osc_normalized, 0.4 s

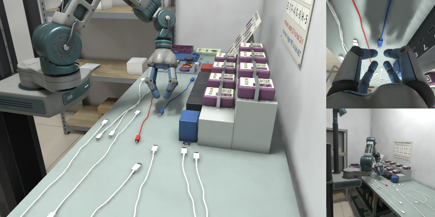R 470 108 878, 7 -42 -90, 81 -51 30, 29, tips 0 -24 157, 24 0 157, 0 24 157, -24 0 157. Base. Camera 743 -795 1276, -26 86 -44, 96 28 -1

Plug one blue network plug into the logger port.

[-0.007, -0.018, -0.004, 0.013, -0.004, -0.231, 0.64, 0.000, 0.000, 0.000, 0.000, 0.000, 0.000, 0.000, 0.000, 0.000, 0.000, 0.000, 0.000, 0.000, 0.000, 0.000]
